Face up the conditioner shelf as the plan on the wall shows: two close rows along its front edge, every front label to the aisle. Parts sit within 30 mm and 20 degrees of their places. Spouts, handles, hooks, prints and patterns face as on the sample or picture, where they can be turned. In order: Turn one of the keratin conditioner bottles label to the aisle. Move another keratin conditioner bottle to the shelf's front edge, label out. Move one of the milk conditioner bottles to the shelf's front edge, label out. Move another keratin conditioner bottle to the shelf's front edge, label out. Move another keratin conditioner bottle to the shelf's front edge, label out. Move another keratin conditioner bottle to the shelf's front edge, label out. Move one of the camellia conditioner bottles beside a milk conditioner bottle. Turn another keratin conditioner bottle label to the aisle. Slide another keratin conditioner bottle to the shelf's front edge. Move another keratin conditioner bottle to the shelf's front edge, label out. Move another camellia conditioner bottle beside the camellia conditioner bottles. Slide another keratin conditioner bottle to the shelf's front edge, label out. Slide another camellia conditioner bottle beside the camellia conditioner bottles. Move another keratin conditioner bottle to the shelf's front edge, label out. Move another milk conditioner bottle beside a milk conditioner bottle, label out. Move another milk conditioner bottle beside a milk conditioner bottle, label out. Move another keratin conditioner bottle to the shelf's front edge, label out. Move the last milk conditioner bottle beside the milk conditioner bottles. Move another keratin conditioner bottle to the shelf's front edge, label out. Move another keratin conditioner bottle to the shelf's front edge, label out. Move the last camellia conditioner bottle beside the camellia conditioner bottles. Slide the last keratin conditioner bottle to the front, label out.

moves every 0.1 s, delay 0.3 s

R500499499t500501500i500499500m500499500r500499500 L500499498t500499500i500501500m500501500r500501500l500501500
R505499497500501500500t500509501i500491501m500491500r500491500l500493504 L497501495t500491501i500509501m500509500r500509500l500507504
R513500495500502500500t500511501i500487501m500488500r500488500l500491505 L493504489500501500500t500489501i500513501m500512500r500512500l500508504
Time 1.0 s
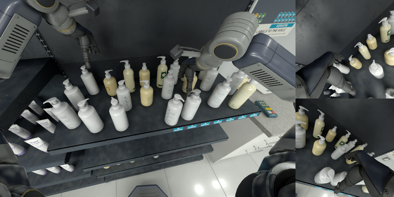C546 R542572338500600500495500600096t515488623i521606624m504606625r487607622l472604602e613550290 L448553357500600500505500400096t515512623i521394624m504394625r487393622l472396602e399546289

R528501492500504500500t500515501i500486501m500488500r500488500l500491504 L485509477500503499500t500485501i500514501m500512500r500512500
R545500489500506500500t500513500i500488500m500488500r500488500l501490504 L476514465500505499500t500487500i500512500m500512500r500512500l501507503
R555500486500508500500t500513500i500488500m500488500r500488500l501492503e526516458 L469517458500505500500t500487500i500512500m500512500r500512500l501508503e467518458
R559501485501508500500t500512500i500489500m500488500r500488500l500490502e524516453 L468518455500505500500t500488500i500511500m500512500r500512500l500512503e468516449
R560501485500508500500t500506500i500495500m500494500r500495500l500494501e519518453 L467519454500506500500t500494500i500505500m500505500r500505500e474525452
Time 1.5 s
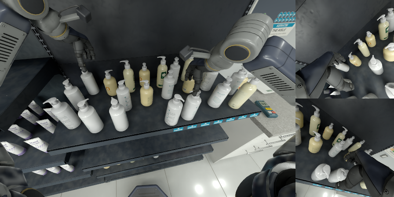C546 R551572336500600500500500600076t515501624i521591626m504594625r488594622l472595607e617552285 L443556350500600500502500400076t515499624i521409626m504406625r488406622l472404606e394549285

R559501486500509500500t500504500i500496500m500495500r500495500e514518456 L467519455500506500500t500496500i500504500m500505500r500505500e482532454
R558501488500509499500t500502500m500499500r500497500l500496499e509516459 L468519457499506500500t500498500m500501500r500503500l500504500e485526448
R557501488500508499500t501514498i500491499m500496499e506515463 L469519459499506500500t501486498i500509499m500505499e490522443
R546501490500507500500t500504500i500497500m500498500e503511471 L475515466500505500500t500495500i500503500m500502500e496520454
R530500492500505500500t501514498i500493499m500494499 L483510476t501486498i500507499m500506499r500501500e501516475
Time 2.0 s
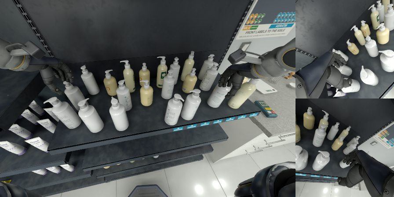C546 R584572329499600500516500599051t515514624i521579626m504581625r488581622l472584610e629562260 L425567326500600501491501400051t515486624i521421626m504419625r488419622l472416610e379563260

R516500496t499493501i500505501m500500501 L491505488499501500500t499507501i500495501m500500501e501509490
R506500499i500504500m500501500 L497502496i500496500m500499500
hold
Rt500496500m500501500
hold
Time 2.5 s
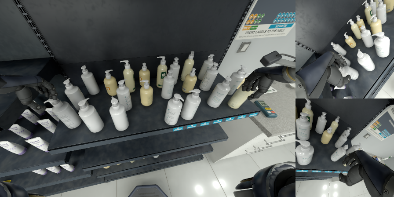C546 R602573326499600500525500597038t515522624i521575625m504577625r488579622l472580609e631567247 L415573314500600500485501401038t516478624i521425625m504423625r488421622l472419610e377573240

hold
hold
R500499497 L500499497
R500499497 L500499497
L500499498
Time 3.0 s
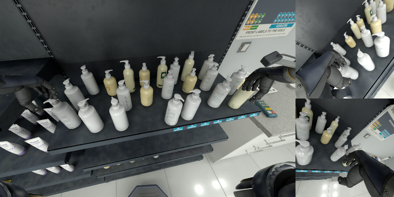C546 R602573325500600500525500597048t515515624i521578625m504579625r488579622l472580609e631567246 L415573313500600500485500401048t515484625i521422625m504421625r488421622l472419610e377573240

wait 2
R499498499 L500498499
R499493499e500493502 L500493499e500493500
R500485499e500485501 L500485499e500484500
R500478498e500479501 L499478498e500479501
R500475498e500477502 L500475498e500477502
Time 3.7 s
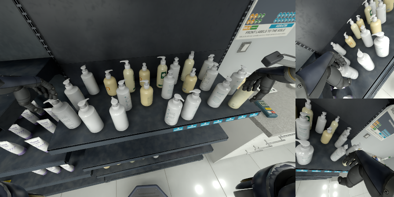C546 R602573325500600500525500597048t515515624i521578625m504579625r488579622l472580609e631567246 L415573313500600500485500401048t515484625i521422625m504421625r488421622l472419610e377573239

R500476499e500477502 L500477498e500477501
R500482499e500481500 L500482499e500481499
R500490499e500489499 L500490499e501489499
hold
R500500498
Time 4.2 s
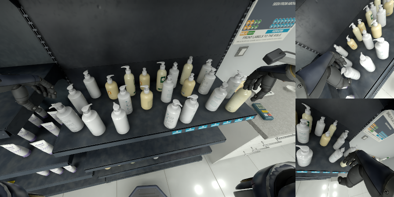C546 R602571325500600500525500597048t515515624i521578625m504579625r488579622l472580609e631566247 L415571313500600500485500401048t515484625i521422625m504421625r488421622l472419610e377572240

hold
hold
hold
B502496502
B507485508
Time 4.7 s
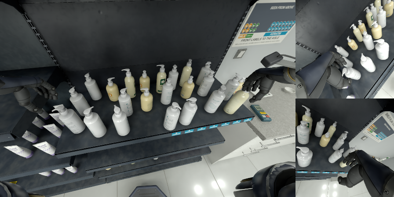C546 R602573325500600500525500597048t515515624i521578625m504579625r488579622l472580609e631568246 L415573313500600500485500401048t515484625i521422625m504421625r488421622l472419610e377573239

B514472516
B519461523
B523453527
B525450529
B524452528
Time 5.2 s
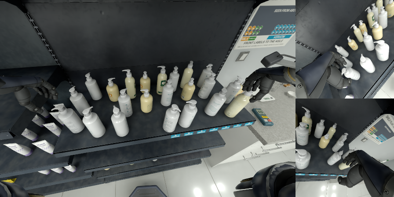C546 R603572325501600501524499597048t515515624i521578625m504579625r488579622l472580609e632568246 L416573313501600500486500401048t515484625i521422625m504421625r488421622l472419610e378573241

B521459524
B515469518
B509482511
hold
hold
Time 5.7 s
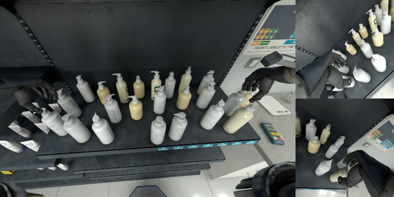C546 R601574325499600500525500597048t515515624i521578625m504579625r488579622l472580609e626568243 L414573312500600500485500401048t515484625i521422625m504421625r488421622l472419610e372573238

hold
hold
hold
hold
hold
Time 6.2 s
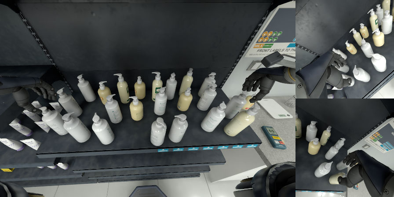C546 R602572324500600500524500597048t515515624i521578625m504579625r488579622l472580609e632568247 L415573313501600500486500401048t515484625i521422625m504421625r488421622l472419610e378574240

hold
hold
hold
R498501499500497500500 L499501498500504500500
R498505501500492499500 L500503500500508500500
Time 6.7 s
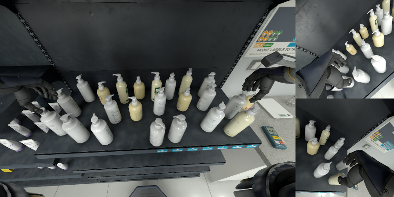C546 R602573325500600500525500597048t515515624i521578625m504579625r488579622l472580609e630568246 L415573313500600500485500401048t515484625i521422625m504421625r488421622l472419610e376573239

R496510503500485499500 L501506502500515500500
R494513504500478500500 L501508501501522500500
R493515504500473501500 L500510500501527500500
R492517504500471500500e496520503 L499510500500530500500e501505503
R491518504500470500500e495517506 L499511500500531500500e499497502
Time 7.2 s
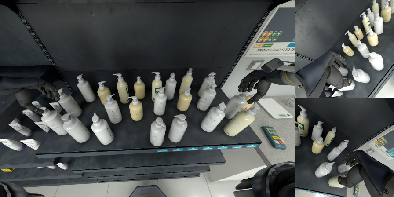C546 R600576326501600500508500600048t515515624i521578625m504579625r488579622l472580609e630571246 L415575313500600500468500405048t515484625i521422625m504421625r488421622l472419610e378576240

R490518504500469500500e495516510 L498511500500530500500e499494503
R491518505500469500500e495514512 L499511501500530500500e498491506
R492518505500470500500e495511514 L499511501501531500500e497486507
R493515504501474500500e496508514 L500511501501531500500e498484508
R494512503501479500500e496505512 L500511501501531501500e497479510
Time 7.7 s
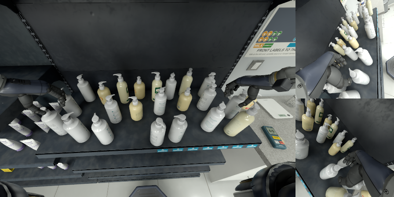C546 R596586329500600500453500588048t515515624i521578625m504579625r488579622l472580609e628582249 L414581314501600500422500437048t515484625i521422625m504421625r488421622l472419610e378579243

R496509501500485500500 L499511500501531501500e498474512
R498505499500491500500 L499511500500530500500e499472514
R499502499500496500500 L499511500500530500500e500470516
L500510500501530500500e503470519
L500509501501527500500e505474520
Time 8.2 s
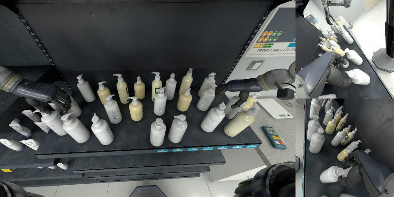C546 R592593331500600500422500562048t515515624i521578625m504579625r488579622l472580609e626586255 L414588315500600500400500492048t515484625i521422625m504421625r488421622l472419610e377569247

L500508500500522500500e505479516
L500506499500516500500e504488513
L500503499500510500500
hold
L499500499
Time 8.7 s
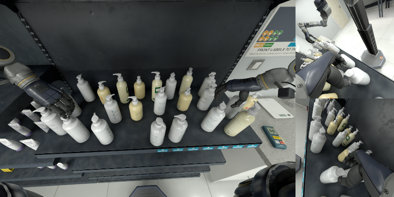C546 R592593331500600500420500561048t515515624i521578625m504579625r488579622l472580609e625586256 L414593316500600500408500540048t515484625i521422625m504421625r488421622l472419610e378554256

hold
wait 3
L501500499
R501500500 L501500500
hold
hold
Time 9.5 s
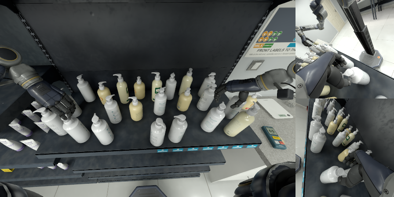C546 R592594331500600500421500561048t515515624i521578625m504579625r488579622l472580609e625586256 L414594316500600500411500546048t515484625i521422625m504421625r488421622l472419610e379553258

hold
R500504498 L500504498501500500500
R500509498 L500509498
R500515499 L500516499
R500520499 L500520499
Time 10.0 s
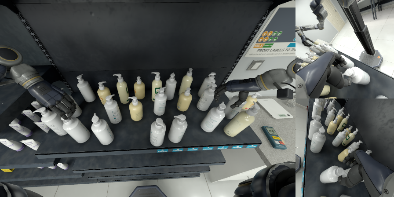C546 R592594332500600500421500561048t515515624i521578625m504579625r488579622l472580609e625586256 L414594316500600500411500546048t515484625i521422625m504421625r488421622l472419610e379554258

R500520499 L500520499e500506501
R500517499t500504500i500496500m500496500r500496500l500494500 L500516499t500495500i500504500m500504500r500504500l500502500e500505501
R500512499t500512500i500488500m500488500r500488500l500487500 L500512498t500487500i500512500m500512500r500512500l500510500e500506501
R500508499t500512500m500488500r500488500l500487500 L500509498r500512500
R500505498t500511500i500488500m500488500r500488500l500488500 Lt500488500i500512500m500512500r500512500l500510499
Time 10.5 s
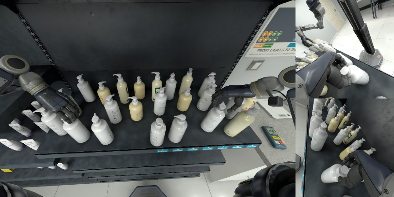C546 R592602332500600500421500561048t515515624i521578625m504579625r488579622l472580609e623592254 L414603317500600500411500546048t515484625i521422625m504421625r488421622l472419610e379558258

Rt500502499i500500499m500500499r500495500l500498500 Lt501494498i500503499m500500499r500504500
Rt502518494i500492497m500498498 Lt503476492i500511496m500502498
Rt504534486i499483494m500494496 Lt505461482i499519492m500506496l500501500
Rt506541481i499478492m500490496 L500500499t506459480i499523492m500510497
Rt505538483i499477492m501489496 Lt506460481i499527491m500512496r500502500l500502500
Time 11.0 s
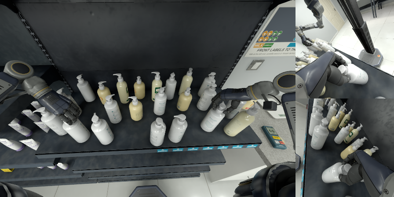C546 R592606332500600500421500561028t514524625i521567626m504567626r488565622l472565609e622594253 L414606317500600500411500545028t514475625i521432626m504434625r488435622l472431609e379559258

Rt505539482i499474490m501486495r500498500l500497500 Lt506462481i499528490
R500499499 L501499498l500502500
R500495500501498500500t505536484i498476492m501487496 L503495496m501512496
R501490500501496500500t503529489i499480494m501489497 L506490492500498500500
R504488501501491500500 L514488483500496499500
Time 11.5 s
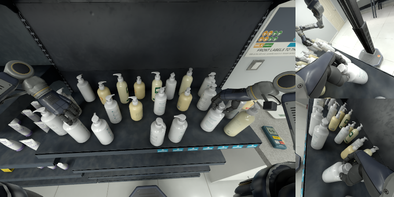C546 R592606332500600500421500561025t515528623i522568625m504568625r488564622l472567609e622594253 L414606317500600500411500546024t515470623i522430625m503433624r488436622l472433609e379560258

R508489503501486500500t504533486i499477492m500487495 L523490474500494499500e495497477
R511491505500480501500t505537483i498475491m500485494 L532492467500491499500e495498472
R513494508500475501500t506539482i498474490e502478526 L537495464500490499500e496501472
R514497510501472501500t506541480i499471489m501482493r500497500l500497500e504468526 L535497470500491499500e497502478
R513498510500472500500e504460524 L530498478500493499500e499501486
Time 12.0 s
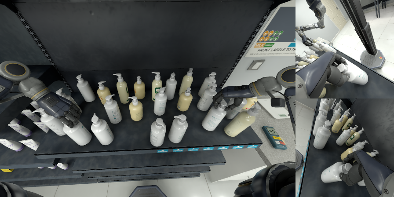C546 R594603333500600501413499549025t514528623i522568625m504569626r488563622l472564609e623591256 L420603310501600500409501540024t515470623i522430625m504432625r488437622l472434609e377559250

R511499509500475499500e501462523 L525498485500494499500e499500494
R509499507501480499500t510540481r501493497e498469520 L523498489500495499500e500499498
R506499504501486500500e497479515 L522498491500495499500e500498502
R503498501500492500500t512540481m500485494e497487510 L523498493500495499500e500497505
R502498498500496500500t512539482m500487495r500498499 L523498495500495499500e501496509
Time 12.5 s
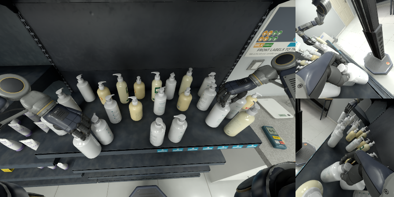C546 R601603339498600500400498502020t511529623i532562624m504566625r487562622l472562609e624574270 L438603296501600500403501526024t515470623i522430625m504432625r488437622l472435609e376559240

Rt513537483 L524498498500495500500
Rt512536484i487477490m501488496 L524498502500495500500
Rt512535485m501489496r500500501 L524498505500495499500
Rt512535485 L526498509500494499500e505492526
Rt511533486i491475489m501490496r500499500 L530498514500493500500e506488532
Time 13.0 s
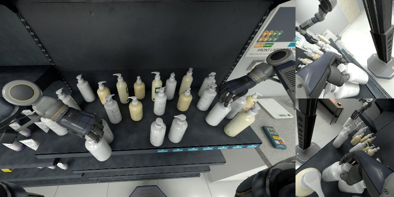C546 R603603340498600500401498487020t512528624i533562624m504565625r488558620l472561609e624568274 L451603294502600500401502516024t515470623i522430625m504432625r488437622l472435609e376557243

Rt509532487i492476490m501491496 L537498521501492500500e512487543
Rt506531488m501492497 L543497528501490500500e517486550
Ri493475490m501493497 L546497534500488499500e526483554
Rt501531488i494472490 L548497537500487499500e529490553
L547498537501488500500t506463482i498529489m501513494e533499551
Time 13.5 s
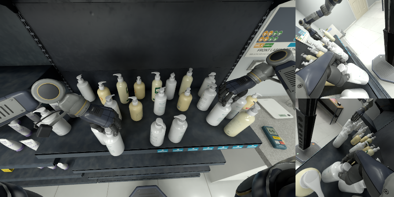C546 R603603340498600500401498487022t521528624i527568626m503563625r488557620l472561609e624568274 L468603301502600500400501504024t515470623i522430625m504432625r488437622l472435609e380552259

Rt498530488i498471490r500499500 L545497535501488500500e536495545
Rt495529488i499473491 L540497529501489499500e535488535
Rt492527489i499474491 L534496523502491499500e532489527
Rt492526490i499473491r500501501 L529497518501493499500e529492522
Rt492526490i499471490m503494497r500502501 L526497515501493499500
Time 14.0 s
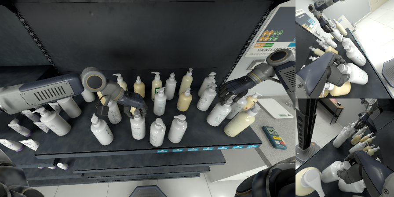C546 R603604340498600500401498487020t526530624i520571627m502561625r488556620l472561609e623568273 L494603321501600500402501482024t515470623i520430625m504433625r488437622l472435609e396547287

L527498514501493500500
Rt492527489r500502500 L529498512501493500500
L523499509501495500500
L515499505501497500500e516497507
Rt494528489r500497499 L506498501e509497503
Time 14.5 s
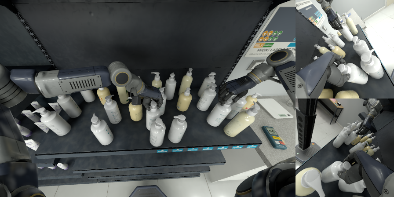C546 R603603340498600500401498487022t522530624i520571627m503563625r488557621l472561609e623568273 L512603332502600500405502468024t516470624i519430625m504433624r488437622l472435609e412542299

L499497498500499499500t503463482m501512496e503499501
Rt496530488i500471490m503490496
Rr500501500
L499498498501500500500
hold
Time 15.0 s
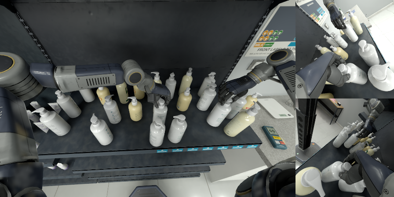C546 R603603340498600500401498487024t517529624i520571626m503564626r488556620l472561609e623568273 L520603335502600501407502462024t516470624i519430625m504433624r488437622l472435609e420540302

Rt503530488i498476491r500498500
R498497497t505530489i498477492m501489495
R497497497
Rt507530489i497477491r500499500
hold
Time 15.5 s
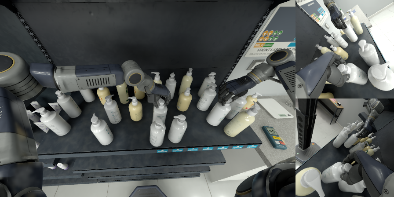C546 R603603340498600500401498487024t510528624i522567626m504566626r488558621l472561609e623568273 L520603336502600501408502462024t515470623i519430625m504433625r488437622l472435609e420540302

Rt507531488i496476491r500501500
Rt507532487
hold
Rt507534487r500499500 Lt503463483m501513495
hold
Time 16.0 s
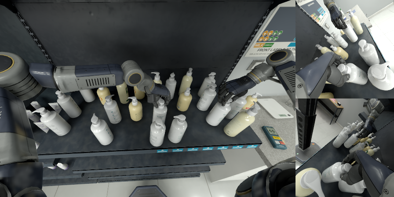C546 R603603340498600500401498487024t511527624i523567626m504566626r488557621l472561609e623568273 L520603336502600501408502462024t515470623i519430625m504433625r488437622l472435609e420540302

Rt506534486m502489495
Rt506534486i499476491r500501500
hold
Ri499474490
hold
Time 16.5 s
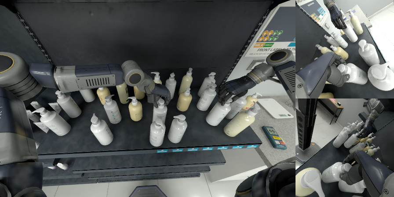C546 R603604340498600500401498487024t513527624i520568626m503565625r488556621l472561609e623568273 L520603336502600501408502462024t514471624i520430625m503433625r488437622l472435609e420540302

Rt505534486r500498499
R499498498500504500500 L498500498500498499500
R499499498499510500500 L497504497499496499500t505464484i500527490m501512495
R500500498499513500500 L496507497499496500500t502482494i501513497m501506498
R501501498500514500500t504533487i499474490e504502489 L497505497t500501500i501500500m500500501
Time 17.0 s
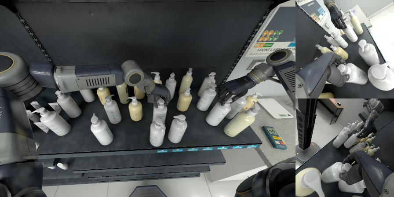C546 R603604340498600500401498487024t514527624i521568626m503565625r488557621l472561609e623568273 L520603336502600501408502462024t513471624i520430625m503433625r488437622l472435609e420540302

R500503498500511500500t502517495i499487496m501495498 L499501497t500501500i500498500m500498500r500498500l500498500
R499503498t500499500i500501500m500501500 Lt500502500i499497500m500497500r500496500l500496500
R498502498t500498500i500502500m500502500r500502500l500502500 L498500498t500503500i499496500m500496500r500495500l500495500
Rt500497500i499502500m500503500r500504500l500504500 Lt501511500i500492500m500491500r500488500l500489500
R499499498t500497500i499503500m500504500r500505500l500505500 Lt502512500i501492500m500491500r500488500l500489500
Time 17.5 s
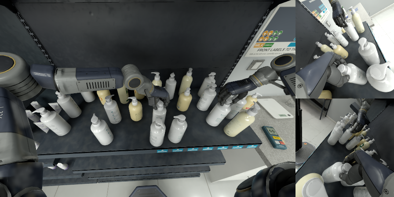C546 R604606340498600499400498508025t515527624i521569626m503565625r488556620l472561609e625570268 L519606335502600501409502458028t513473624i520429626m503431626r488436622l472434609e420540302

Rt500492500i500507500m500509500r500514501l500511500 Lt502509500i501496500m500495500
Rt500489500i500509499m501512500r500513501l500514501 L499495499t501503500i501500500l500495500
Rt500492500i501505499m501508500r500513501l500513500 L499487499
R499495499500500499500r500510501 L497479500500499501500m501500500
R498488498 L494473501500498501500e499487495
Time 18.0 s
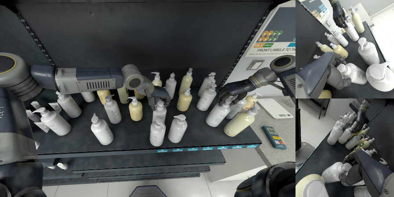C546 R604606340498600499400498509035t515522624i520574626m503571626r488562620l472567609e625571268 L519607336502600500409502458049t514484624i520420625m503421625r488422622l472421609e420540303

R497480498501500499500t500501500i500499500 L487476504500495501500e493492494
R495472497r500502500 L478484508500491501500e488501494
R489474496500498499500 L466492515499486500500
R482482494500496499500 L454497521499482500500e474507487
R470490490500495499500 L447499525500479500500e470516486
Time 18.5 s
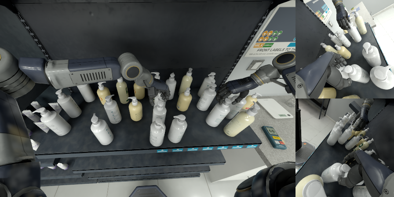C546 R604602340499600500400499509049t515514624i521579625m504579626r488578622l472580609e625569268 L516596337501600500411501454048t515485624i521421625m504422625r488421622l472419609e418536300

R458496486500493500500 L444500526500478500500e473514485
R450499483500491500500 L444500526500477500500e477512485
R447499481500490500500e498504505 L444499527500477501500e480511486
R445500480500490500500e496503509 L445499527500477501500e484510488
R444500480500490501500e494503514 L445500527500477500500e486513490
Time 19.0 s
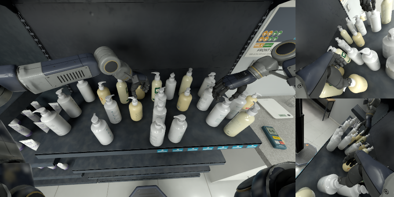C546 R591594336500600500400500501048t515515624i521578625m504579626r488579622l472580609e626566268 L492594349501600500432500426048t515485624i521421625m504422625r488421622l472419609e404540293

R445499481500490501500e492502518 L445498526500478500500e490506491
R444499481500490501500e488501524 L446494526500479501500
R444499481500490501500e487500525 L449497525501479501500
R445500481500490500500e483498530 L453505522500480501500
R446500481500490500500e481497531 L458511519500483500500
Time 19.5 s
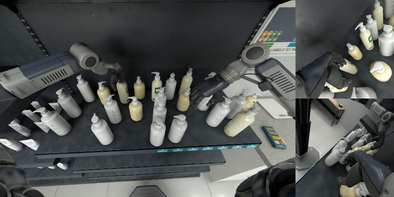C546 R561594326501600500402501481048t515516624i521578625m504579626r488579622l472580609e624568274 L462594365501600499471500404048t515485624i521421625m504422625r488421622l472419609e395546286

R446499481500490501500e476496533 L464511517501485500500
R451499483500491501500e476495530 L472508513501488501500
R459500485500492501500e475497527 L483504507500493501500
R470500488500494501500e480498520 L492500503500496500500
R482500492500496500500 L498499500
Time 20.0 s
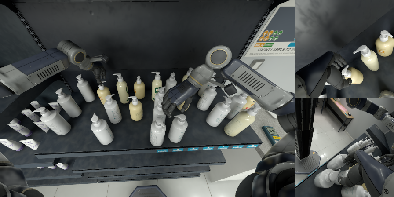C546 R531593316501600500407501463048t515516624i521578625m504579626r488579622l472580609e614565290 L437596378501600500506500400048t515485624i521421625m504422625r488421622l472419609e395545284

R492500495
hold
R501499499500500501500
R501499499
hold
